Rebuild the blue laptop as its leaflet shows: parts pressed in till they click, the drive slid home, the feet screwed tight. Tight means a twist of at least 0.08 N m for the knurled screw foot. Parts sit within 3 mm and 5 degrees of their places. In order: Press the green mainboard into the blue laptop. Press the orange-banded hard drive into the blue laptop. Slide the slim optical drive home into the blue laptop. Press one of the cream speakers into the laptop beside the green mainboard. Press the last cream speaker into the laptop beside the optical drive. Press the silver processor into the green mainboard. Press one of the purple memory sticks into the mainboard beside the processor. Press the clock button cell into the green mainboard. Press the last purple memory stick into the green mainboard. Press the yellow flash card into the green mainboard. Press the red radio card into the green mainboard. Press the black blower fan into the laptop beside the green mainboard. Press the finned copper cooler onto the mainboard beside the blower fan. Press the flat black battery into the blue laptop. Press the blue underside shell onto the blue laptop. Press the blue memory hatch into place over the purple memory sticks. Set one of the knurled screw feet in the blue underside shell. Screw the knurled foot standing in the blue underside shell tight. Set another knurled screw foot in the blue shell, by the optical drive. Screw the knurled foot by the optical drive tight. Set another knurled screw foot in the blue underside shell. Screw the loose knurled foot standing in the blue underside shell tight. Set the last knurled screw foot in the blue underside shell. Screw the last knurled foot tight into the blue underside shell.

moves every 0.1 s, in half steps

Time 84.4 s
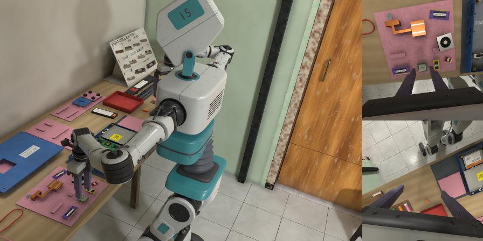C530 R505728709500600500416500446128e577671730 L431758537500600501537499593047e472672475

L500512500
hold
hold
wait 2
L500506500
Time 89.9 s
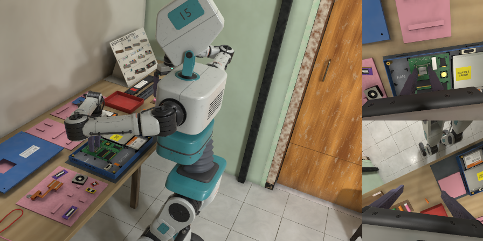C530 R505728709500600500416500446128e576671730 L426764619500600501541499591034e426686544

L500506500
hold
hold
L500500500
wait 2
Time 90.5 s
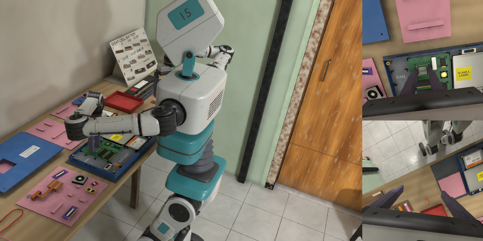C530 R505728709500600500416500446128e576671730 L426764619500600500541500591034e426686545

hold
L500500500500500500514
L500500500500500500506
hold
hold
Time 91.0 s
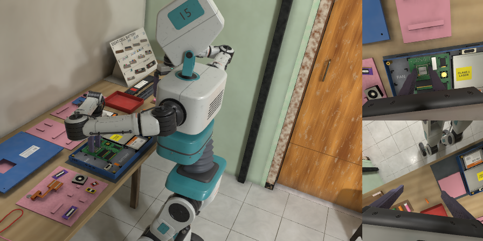C530 R505728709500600500416500446128e576671730 L426764619500600500541500591040e426686545

hold
hold
L500494500
L500480500
